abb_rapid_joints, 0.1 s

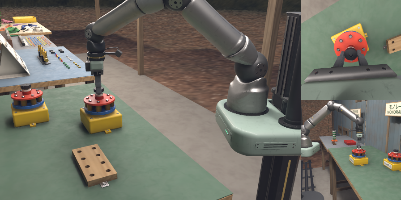R joints -18 45 -44 86 34 62 140, 614 -101 161, 0 0 -100, -12 99 0, 38. Torso joints 523. Base. Camera 434 1013 527, -3 -94 -35, -100 3 0
MoveAbsJ [-18.1,45.3,-44.0,86.0,33.7,62.5,140.1], vmax, fine, tool0;
g_MoveTo 38.5;
Set_torso [523.3];
Set_base [0.0,0.0,0.0];

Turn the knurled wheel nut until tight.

MoveAbsJ [-17.6,44.9,-43.1,86.0,32.9,62.2,136.6], vmax, fine, tool0;
g_MoveTo 48.5;
